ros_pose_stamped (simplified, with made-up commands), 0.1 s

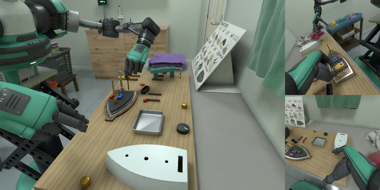R 419 -288 153, -17 57 -80, 98 2 -20, 96, tips 15 -9 124, 23 102 126, 7 103 125, -10 40 66, -21 39 60. L 465 75 108, -30 -4 -95, 7 99 -7, 3, tips 19 -34 124, 16 -59 125, 6 -45 63, -10 -43 55, -22 -42 51. Base. Camera 669 -533 364, -21 85 -48, 98 21 -4
right_pose: {position: {x: 0.4191, y: -0.2880, z: 0.1534}, orientation: {x: -0.687, y: -0.656, z: -0.143, w: 0.279}}
right_gripper: {position: 0.0960}
right_thumb: {thumb_x: 0.0150, thumb_y: -0.0091, thumb_z: 0.1240}
right_index: {index_x: 0.0235, index_y: 0.1016, index_z: 0.1257}
right_middle: {middle_x: 0.0065, middle_y: 0.1029, middle_z: 0.1255}
right_ring: {ring_x: -0.0096, ring_y: 0.0399, ring_z: 0.0660}
right_little: {little_x: -0.0210, little_y: 0.0388, little_z: 0.0597}
left_pose: {position: {x: 0.4646, y: 0.0747, z: 0.1076}, orientation: {x: -0.042, y: -0.987, z: 0.028, w: 0.151}}
left_gripper: {position: 0.0032}
left_thumb: {thumb_x: 0.0187, thumb_y: -0.0338, thumb_z: 0.1242}
left_index: {index_x: 0.0156, index_y: -0.0587, index_z: 0.1254}
left_middle: {middle_x: 0.0065, middle_y: -0.0453, middle_z: 0.0630}
left_ring: {ring_x: -0.0098, ring_y: -0.0434, ring_z: 0.0554}
left_little: {little_x: -0.0218, little_y: -0.0415, little_z: 0.0506}
base: {forward: 0.0000, left: 0.0000, turn_left: 0.000}

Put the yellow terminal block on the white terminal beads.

right_pose: {position: {x: 0.4189, y: -0.2880, z: 0.1535}, orientation: {x: -0.687, y: -0.656, z: -0.143, w: 0.279}}
right_thumb: {thumb_x: 0.0150, thumb_y: -0.0092, thumb_z: 0.1242}
right_index: {index_x: 0.0236, index_y: 0.1035, index_z: 0.1257}
right_middle: {middle_x: 0.0065, middle_y: 0.1031, middle_z: 0.1255}
right_ring: {ring_x: -0.0097, ring_y: 0.0399, ring_z: 0.0655}
right_little: {little_x: -0.0208, little_y: 0.0388, little_z: 0.0597}
left_pose: {position: {x: 0.4644, y: 0.0747, z: 0.1071}, orientation: {x: -0.050, y: -0.987, z: 0.029, w: 0.151}}
left_gripper: {position: 0.0000}
left_thumb: {thumb_x: 0.0182, thumb_y: -0.0526, thumb_z: 0.1173}
left_index: {index_x: 0.0188, index_y: -0.0393, index_z: 0.1173}
left_middle: {middle_x: 0.0064, middle_y: -0.0454, middle_z: 0.0630}
left_ring: {ring_x: -0.0099, ring_y: -0.0436, ring_z: 0.0552}
left_little: {little_x: -0.0212, little_y: -0.0407, little_z: 0.0511}
base: {forward: 0.0000, left: 0.0001, turn_left: 0.000}
